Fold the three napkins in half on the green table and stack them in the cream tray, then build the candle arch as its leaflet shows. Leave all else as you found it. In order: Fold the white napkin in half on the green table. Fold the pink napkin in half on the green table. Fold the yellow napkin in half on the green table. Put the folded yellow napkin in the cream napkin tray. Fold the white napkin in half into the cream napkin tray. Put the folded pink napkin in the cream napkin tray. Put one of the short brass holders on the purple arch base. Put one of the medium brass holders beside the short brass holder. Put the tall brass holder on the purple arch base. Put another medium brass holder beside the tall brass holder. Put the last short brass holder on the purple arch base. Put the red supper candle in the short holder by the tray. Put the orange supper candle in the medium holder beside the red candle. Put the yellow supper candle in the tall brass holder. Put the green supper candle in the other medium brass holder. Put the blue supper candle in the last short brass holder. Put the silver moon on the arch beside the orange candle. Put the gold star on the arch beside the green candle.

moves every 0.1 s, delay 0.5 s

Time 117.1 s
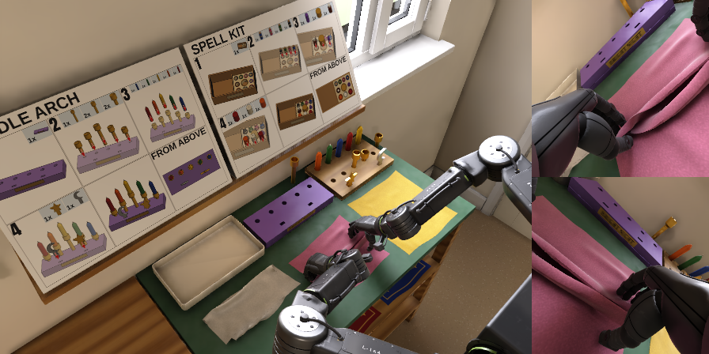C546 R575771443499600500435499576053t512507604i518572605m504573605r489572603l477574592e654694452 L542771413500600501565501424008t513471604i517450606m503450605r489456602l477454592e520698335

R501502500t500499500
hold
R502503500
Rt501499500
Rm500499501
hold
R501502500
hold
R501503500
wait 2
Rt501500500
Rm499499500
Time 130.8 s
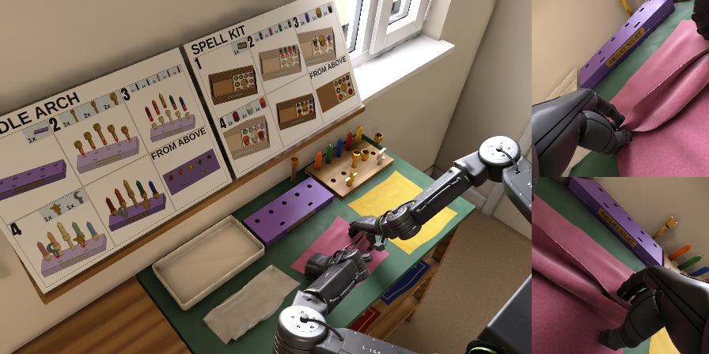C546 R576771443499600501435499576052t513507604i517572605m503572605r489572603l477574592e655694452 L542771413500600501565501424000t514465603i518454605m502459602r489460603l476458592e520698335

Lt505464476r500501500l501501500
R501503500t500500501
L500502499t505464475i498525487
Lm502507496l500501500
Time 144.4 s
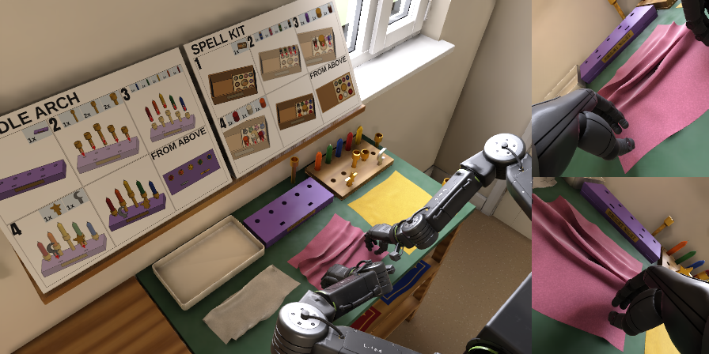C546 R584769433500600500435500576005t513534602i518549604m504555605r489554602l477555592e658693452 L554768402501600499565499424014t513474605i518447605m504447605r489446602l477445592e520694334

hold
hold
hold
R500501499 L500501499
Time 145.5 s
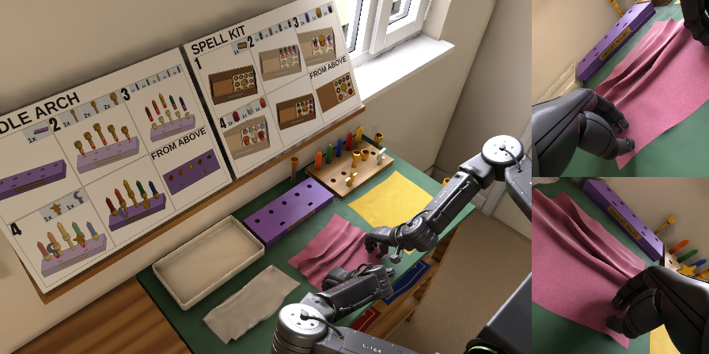C546 R584770432500600500435500576014t513526604i518553605m504553605r489554602l477555592e657694452 L554770401501600499565499424014t513474605i518447605m504447605r489446602l477445592e520695334

R504502496t500499501 L503502497
R506502494i500500501 L505502495m499500500
R507502492 L506502493t500502500
R508502490 L507501492
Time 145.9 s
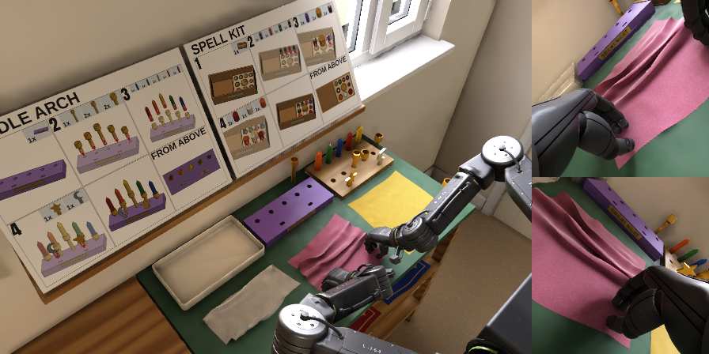C546 R584771432500600500435500576014t513526604i517553605m504553605r489554602l477555592e657695452 L554771401500600500565499424014t513473604i518447605m504447605r489446602l477445592e520696335

R508502490499501499500i500495499 L507502492m500503500
R509502490i500492498 L506502492t500499500m501502500r500502500l500502500
R509502490499500499500i500489497 L506502492t501493498i500503499m501503499r500504500l500504500
R509502491i500489497 L507502491t501487496i500506498m501506498r500504500l500504500
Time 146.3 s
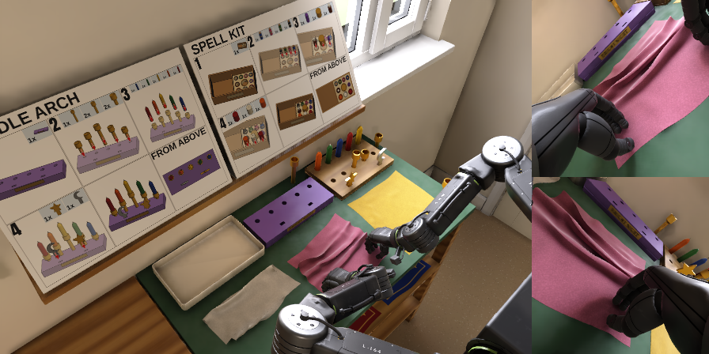C546 R584771432500600500435500576014t513527604i518555606m504553605r489554602l477555592e658695452 L555771401500600500565500424014t513473604i518447605m503445605r489446602l477445592e520696335

R508502491i500491498 L507502492t500501500i500499500m500502499r500499500l500499500
R508501491t500497500i500500501 L507501492t500499500i500501500m500503499r500501500l500501500
R508501491t499495500i500503501 L506501493t501494498i500503499m500504499
R508502491i500504501 L507502492t502486495i500508498m500506499
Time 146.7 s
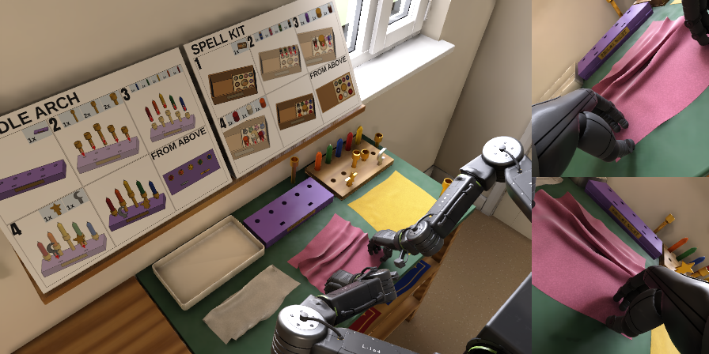C546 R587770429500600500435500576018t513525605i518558606m504553605r489554602l477555592e658696453 L556771399500600500565500424017t513474604i518447605m503442606r489447602l477446592e520697334

R508502491t500499500 L506501493i500506498m500505499
R508502491 L506501493t499512504i500494502m500502501r500496500l500496500
R508502491 L506501493
R508503491i500493498 L506502492
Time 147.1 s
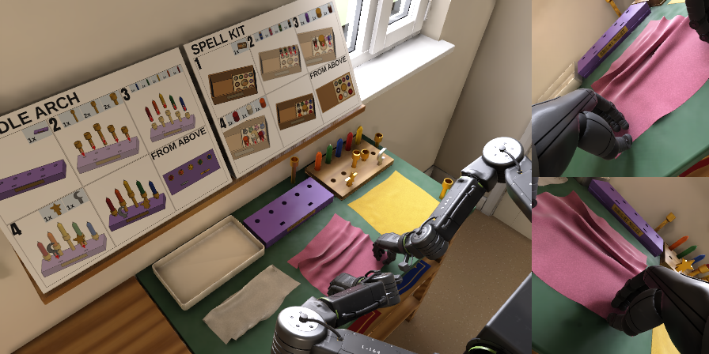C546 R589771426500600500435500576012t513527604i518550605m504554605r489554602l477555592e659696453 L558771397500600500565500424010t513469603i518450604m503443605r489449602l477448592e520697334

R508503490i500491498 L507503492
R509502490i499490497 L507503491m500505500
R509502490i499490498 L507503491m500508499
R507502492i499490498 L507503492m500510499
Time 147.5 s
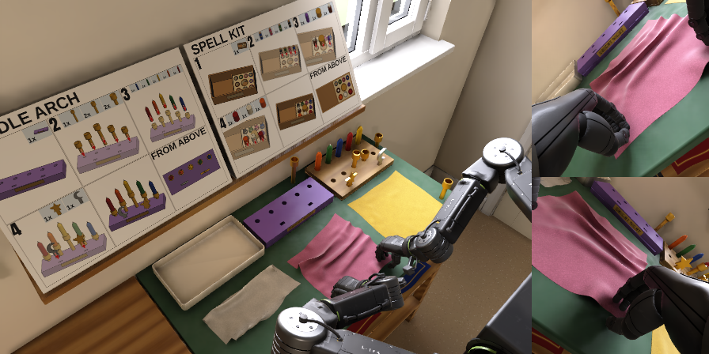C546 R591770424499600500435500576018t512525604i518559606m504553605r489554602l477555592e659697453 L560771395500600500565500424001t514463601i518452604m503446604r489450602l477448592e520698334

R505501495i500497499 L505503494m500512498
Ri500503501m500497500 Lm501513497
Rm500496499 Lm501513497
Rm500495499 Lm501510497
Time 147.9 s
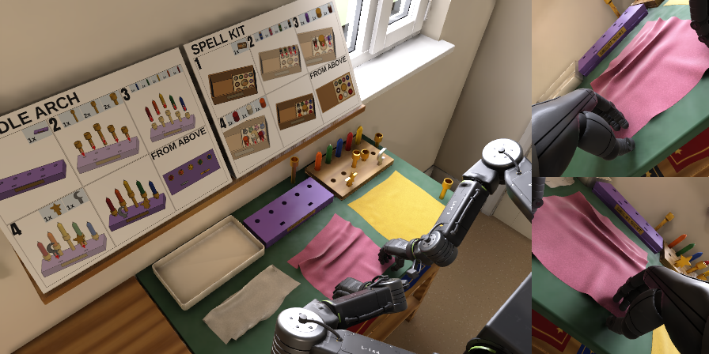C546 R593771421499600500435500576017t513525604i518557606m504553605r489554602l477555592e659698453 L561770393500600500565501424018t513474605i518447605m503440607r489447602l477445592e520698334

Ri500502500
Rm500496500 Lm500496500
Ri501501500 Lm500493502
Rm500501500
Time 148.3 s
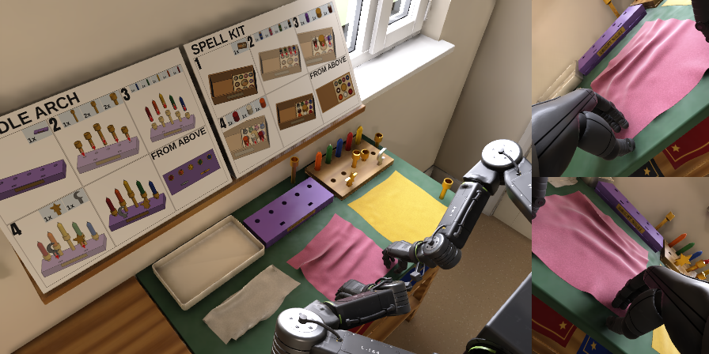C546 R595771420500600500435500576015t512525604i517550604m504556606r489554602l477555592e659698453 L562770392500600500565500424016t513474605i518447605m503445606r489447602l477445592e520699334

R500497501i501501501m500501500e499494500 L500498500e500494503
R499492502e498487499 L499494501e502488504
R497490504e497484499 L497491503m499498500e501484502
R495489505t500497500i500503500m500504500r500503500l500504500e497482499 L496489505t500502500i500498500m500497500r500498500l500498500e502482503
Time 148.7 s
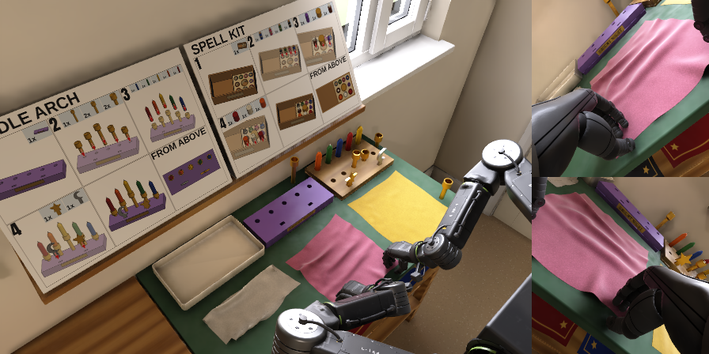C546 R595771419500600500435500576014t513525604i517553605m504552605r489554602l477555592e659698453 L563771392500600500565500424012t513474605i518446605m504453604r489447602l477445592e520699334

R494491507t500491500i499508499m500510500r500509500l500509500e497483498 L494490506t500508500i500492500m500492500r500492500l500492500e502482503
R493492508t500486500i499513499m500515500r500513500l500511500e497483498 L493492507t500513500i500487500m500487500r500490500l500488500e502483503
R492494510t500485500i500515500m500516500r500515500l500515500e496484498 L492494508t500516500i500484500m500484500r500485500l500484500e503483503
R491494511t500489500m500510500e496485498 L492495509r500488500e503487502
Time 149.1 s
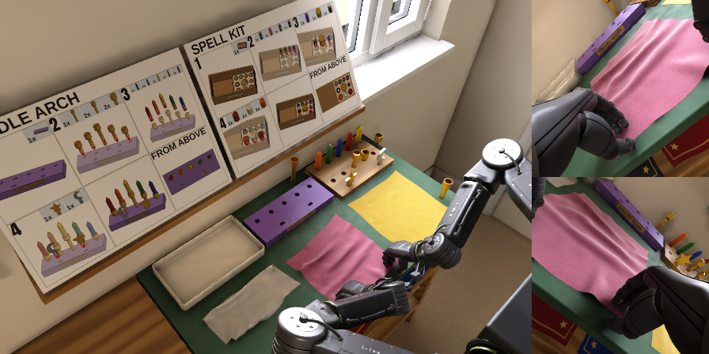C546 R595770420500600500435501576015t513525604i518554606m504552605r489554602l477555592e659697453 L563770392500600499565499424015t513474605i518447605m504448606r489447602l477445592e520697334

R490497513e497490498 L490496510e502491501
R489498514 L489497511e501495500
R488499515 L488498512i500499500e501497500
R487499515 L488499513t500501500e500498500
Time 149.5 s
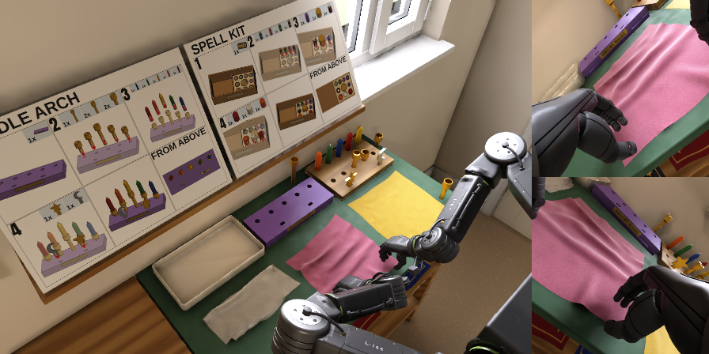C546 R593767422500600499435501576032t512517604i518561605m504562605r489562602l477563592e658691452 L561767394501600499565499424029t513481605i518440605m504439606r489440602l477438592e520691335

R487499516 L488499513e502498503
R487499516e499505501 L487499513e502499502
R487500515e500507501 L487499513e501503502
R488500515 L488500513e498507498
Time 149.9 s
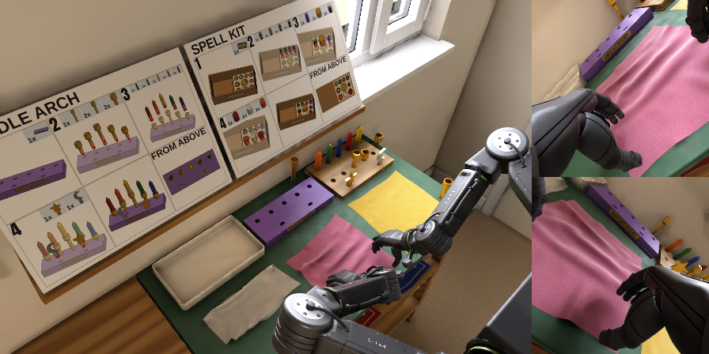C546 R589766426500600499435501576052t512507604i518572605m503572605r489572602l476574592e657687452 L557766397501600499565499424052t513493605i518429605m504428605r489428602l476426592e521687335

R488500515 L489500512e500507501
R489501514 L489501511
R490502512 L490502510
R491503510 L491503509
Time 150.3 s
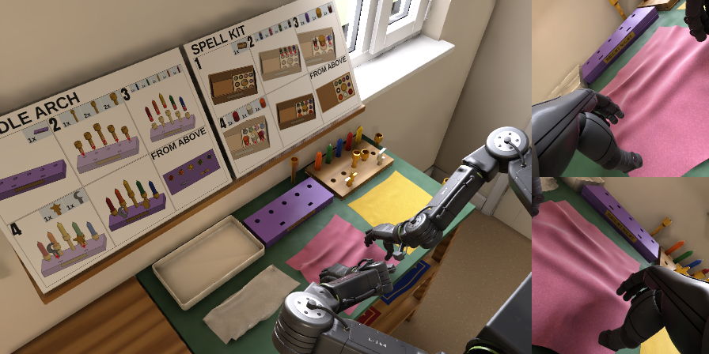C546 R584766433501600499435501576053t512506604i518572605m503572605r489572602l476574592e657687452 L552766402501600499565499424053t513494605i518428605m504428605r489428602l476426592e521687336

R492504510 L492504508
R492505509 L493505507
R493507508 L495507507
R495508506 L496508505
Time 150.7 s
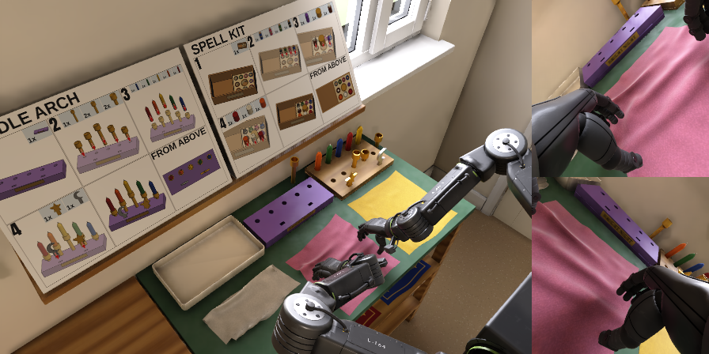C546 R580766437500600499435501576053t512506604i518572605m503572605r489572602l476574592e656688452 L549766406501600499565499424053t513494605i518428605m504428605r489428602l476426592e521688336

R497507504 L498506503
L499503501
hold
hold
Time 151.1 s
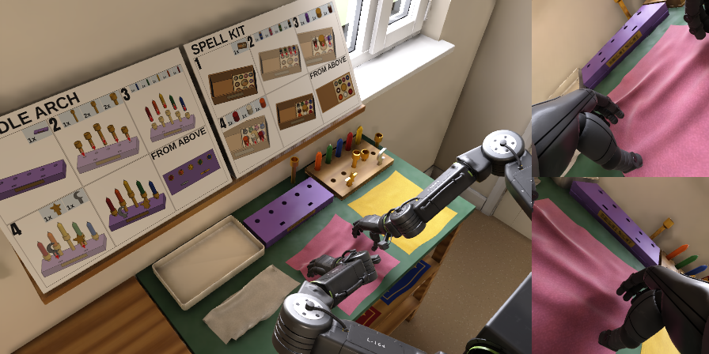C546 R577767441501600499435501576053t512506604i518572605m503572605r489572602l476574592e655689451 L546767409501600499565499424053t513494605i518428605m504428605r489428602l476426592e521689336

R501499499
hold
R501500499 L501500499
R501501499 L501501499
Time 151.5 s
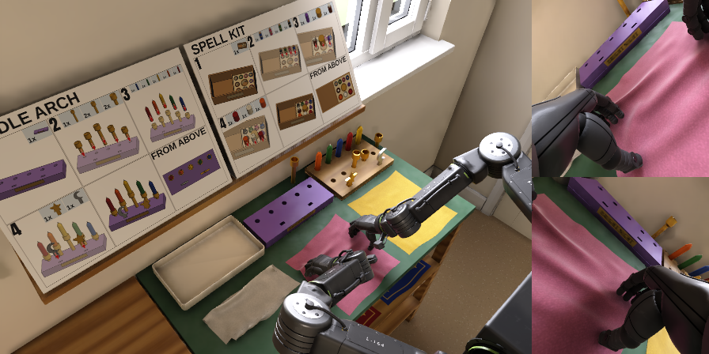C546 R576770443500600499435501576053t512506604i518572605m503572605r489572602l476574592e654691451 L545770411501600499565499424053t513494605i518428605m504428605r489428602l476426592e521691337

R501502499 L501502499
R501503500 L500503499
R500503500 L500503499
R500503499 L500503499
R501504499 L501503499
Rm500501501
L500503500
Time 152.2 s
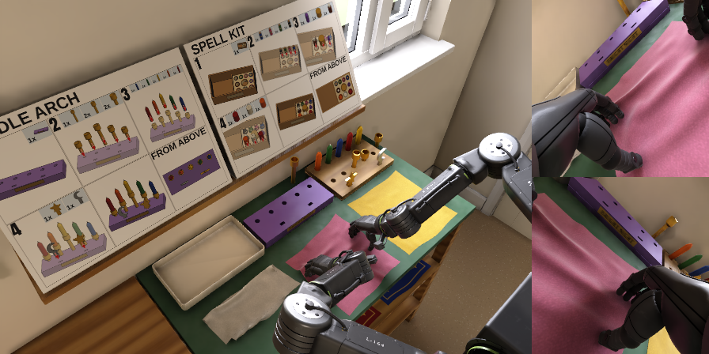C546 R576770443500600499435501576053t512506604i518572605m503572605r489572602l476574592e654691451 L545770411501600499565499424053t513494605i518428605m504428605r489428602l476426592e521691337

R500503500i499501500m500501501
Rt500506500i500495500m500495500r500495500l500495500 Lt500496500i500505500m500505500r500505500l500505500
Lt500496500
Ri500495500r500495500l500496500 Li500505500r500505500
